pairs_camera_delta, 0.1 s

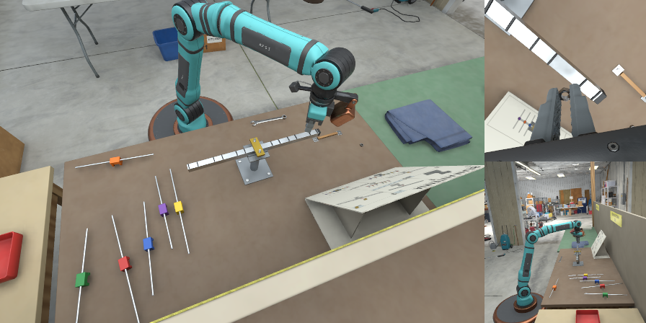R 227 -119 765, -2 52 85, 28 -82 50, 12. Camera 788, 3 -52 -85

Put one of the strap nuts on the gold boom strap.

position x=-47 y=+3 z=-8 rotation rx=+0.1 ry=-6.9 rz=-11.0 grip=-12
